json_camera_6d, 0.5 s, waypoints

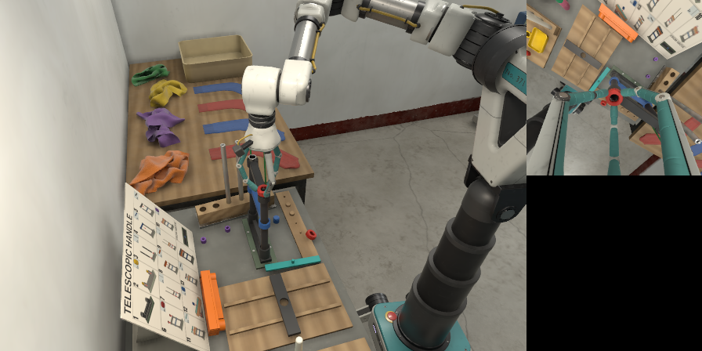R 1 34 956, 2 76 65, -34 -61 72, 28, tips 0 -19 199, 17 10 199, -19 11 199. Base. Camera 951, -2 -76 -65
{"arm": {"position": [0.001, 0.034, 0.956], "rotation": [-0.939, 0.235, -0.250, -0.343, -0.607, 0.717], "gripper": 0.028, "thumb": [0.000, -0.019, 0.199], "index": [0.017, 0.010, 0.199], "middle": [-0.019, 0.011, 0.199]}, "base": [0.000, 0.000, 0.000]}

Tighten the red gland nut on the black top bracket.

{"arm": {"position": [0.000, 0.034, 0.956], "rotation": [-0.939, 0.236, -0.250, -0.344, -0.606, 0.717], "gripper": 0.036, "thumb": [0.000, -0.023, 0.198], "index": [0.021, 0.013, 0.199], "middle": [-0.023, 0.013, 0.200]}, "base": [0.000, 0.000, 0.000]}
